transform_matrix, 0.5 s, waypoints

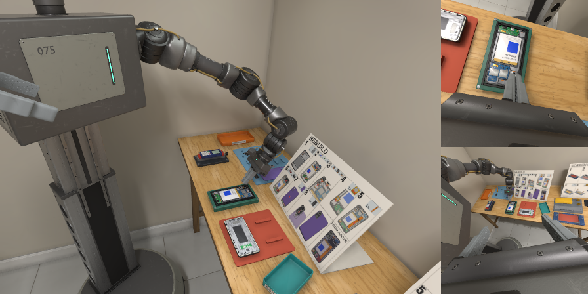R 369 -168 590, 10 81 -57, 99 -14 -3, 110. L 362 454 63, -31 -47 -82, -84 55 0, 2. Base. Camera 805 -266 719, -54 67 -51, 77 64 2
right matrix: 0.107 0.989 0.101 0.369 0.564 -0.144 0.813 -0.168 0.819 -0.030 -0.574 0.590; gripper: 0.110
left matrix: -0.450 -0.836 -0.312 0.362 -0.689 0.548 -0.475 0.454 0.568 0.001 -0.823 0.063; gripper: 0.002
base: 0.000 0.000 0.000

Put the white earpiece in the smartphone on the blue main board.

right matrix: 0.107 0.989 0.102 0.368 0.565 -0.145 0.812 -0.168 0.818 -0.029 -0.574 0.590
left matrix: -0.711 -0.617 -0.338 0.349 -0.537 0.786 -0.305 0.494 0.454 -0.035 -0.890 0.081; gripper: 0.020
